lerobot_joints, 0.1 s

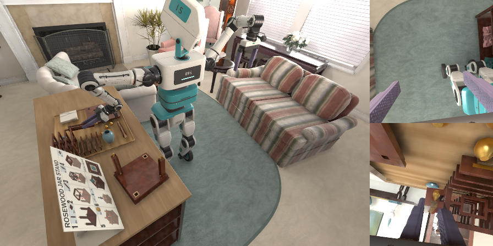R joints 4 102 -119 129 -8 -91 18, -99 -652 893, -14 -89 -43, 99 -12 -8, 25. L joints 8 137 23 104 -35 102 -153, 298 324 1267, 0 0 -100, 0 -100 0, 128. Torso joints 390. Base. Camera 952 -605 1716, -59 45 -67, 56 83 6
{"right_j1.pos": 4.3, "right_j2.pos": 101.9, "right_j3.pos": -118.9, "right_j4.pos": 129.0, "right_j5.pos": -7.9, "right_j6.pos": -91.2, "right_j7.pos": 17.6, "right_grip.pos": 20, "left_j1.pos": 8.2, "left_j2.pos": 137.0, "left_j3.pos": 23.4, "left_j4.pos": 104.3, "left_j5.pos": -35.2, "left_j6.pos": 102.0, "left_j7.pos": -152.7, "left_grip.pos": 100, "t1.pos": 390.1, "forward.pos": 0.0, "left.pos": 0.0, "turn_left.pos": 0.0}

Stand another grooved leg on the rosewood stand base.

{"right_j1.pos": 7.5, "right_j2.pos": 112.4, "right_j3.pos": -108.6, "right_j4.pos": 133.8, "right_j5.pos": 7.3, "right_j6.pos": -88.6, "right_j7.pos": 1.6, "right_grip.pos": 0, "left_j1.pos": 8.2, "left_j2.pos": 136.9, "left_j3.pos": 23.4, "left_j4.pos": 104.2, "left_j5.pos": -35.2, "left_j6.pos": 102.0, "left_j7.pos": -152.7, "left_grip.pos": 100, "t1.pos": 390.1, "forward.pos": 0.1, "left.pos": 0.0, "turn_left.pos": 0.0}
